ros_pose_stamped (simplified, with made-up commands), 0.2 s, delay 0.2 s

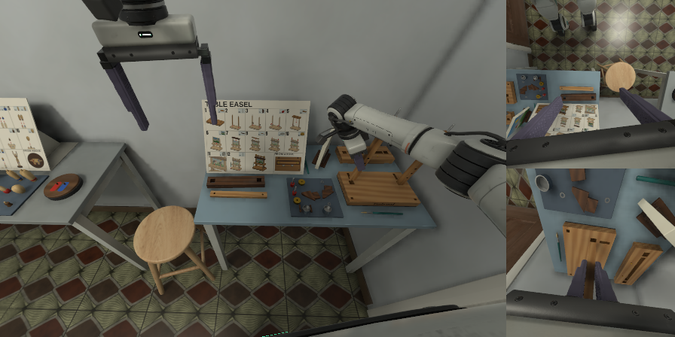R 559 -460 856, -9 -52 -85, 99 -17 0, 18. L 502 88 1135, 0 0 -100, 0 100 0, 128. Base. Head -8 48. Camera 148 -12 1359, 66 -10 -74, -15 -99 0
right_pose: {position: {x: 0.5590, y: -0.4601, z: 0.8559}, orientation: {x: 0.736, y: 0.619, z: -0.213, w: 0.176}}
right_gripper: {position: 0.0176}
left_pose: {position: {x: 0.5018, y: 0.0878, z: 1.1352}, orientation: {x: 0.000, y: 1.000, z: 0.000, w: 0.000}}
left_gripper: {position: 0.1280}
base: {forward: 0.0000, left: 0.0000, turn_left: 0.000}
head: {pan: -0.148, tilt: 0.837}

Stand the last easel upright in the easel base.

right_pose: {position: {x: 0.5596, y: -0.4628, z: 0.8510}, orientation: {x: 0.728, y: 0.616, z: -0.230, w: 0.194}}
right_gripper: {position: 0.0003}
left_pose: {position: {x: 0.5017, y: 0.0880, z: 1.1354}, orientation: {x: 0.000, y: 1.000, z: 0.000, w: 0.000}}
head: {pan: -0.145, tilt: 0.834}
